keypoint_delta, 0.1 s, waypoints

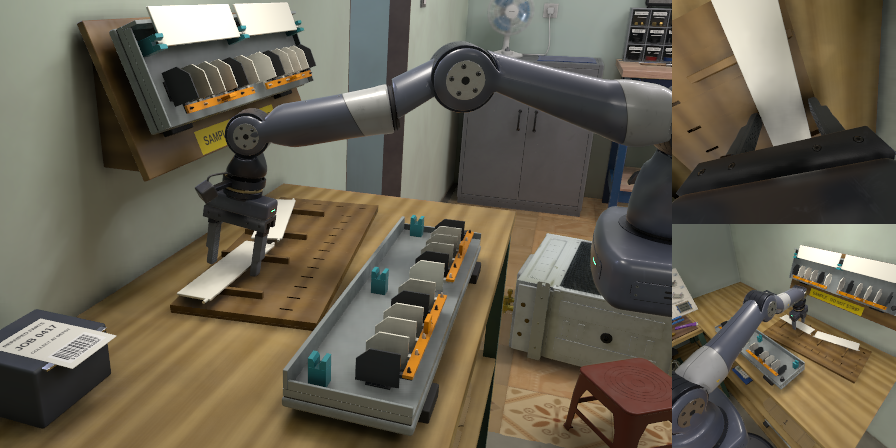R -166 435 996, -15 99 -3, -94 -13 32, 70. Base. Camera 467, 1 34 94, 100 -2 0

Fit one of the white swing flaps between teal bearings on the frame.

R500501499482498506518502495 B500500500
